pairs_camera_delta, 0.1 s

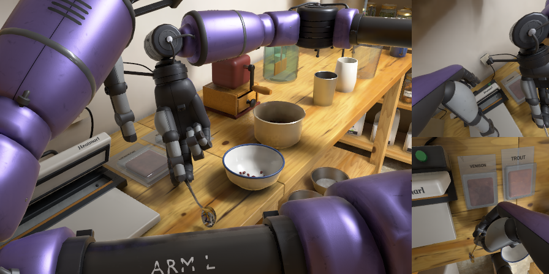R -63 95 930, 18 86 -48, 12 46 88, 0, tips 26 72 217, 41 87 217, 10 88 218, -18 75 98, -39 73 89. L -233 -40 809, 3 87 50, 77 30 -57, 168, tips 26 19 216, 37 -182 218, 7 -183 219, -22 -184 213, -49 -181 180. Camera 613, -3 -86 -50

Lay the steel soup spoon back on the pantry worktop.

R: position x=+0 y=+13 z=+7 rotation rx=-1.1 ry=+0.4 rz=+0.3 thumb thumb_x=-2 thumb_y=+18 thumb_z=-6 index index_x=-2 index_y=-6 index_z=-3 middle middle_x=+0 middle_y=-13 middle_z=-7 ring ring_x=+0 ring_y=+0 ring_z=+0 little little_x=+1 little_y=+0 little_z=+0 | L: position x=+0 y=+0 z=+0 rotation rx=+0.0 ry=+0.0 rz=+0.0
